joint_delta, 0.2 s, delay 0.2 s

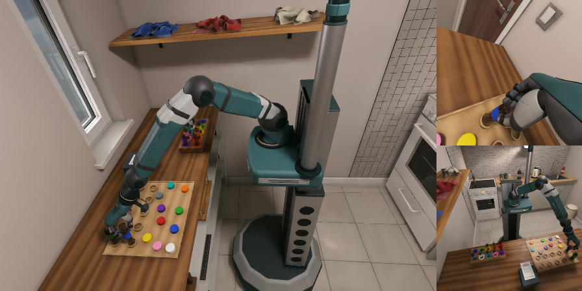R joints -34 49 88 6 0, 606 381 105, 0 0 -100, 83 55 1, 20, tips 15 29 124, 22 64 126, 4 65 125. Torso joints 727. Base. Camera 118 817 870, 16 -76 -62, -99 -13 -10

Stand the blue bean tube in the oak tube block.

R524411568521499485t501516495i499489497m500494498 B500500500
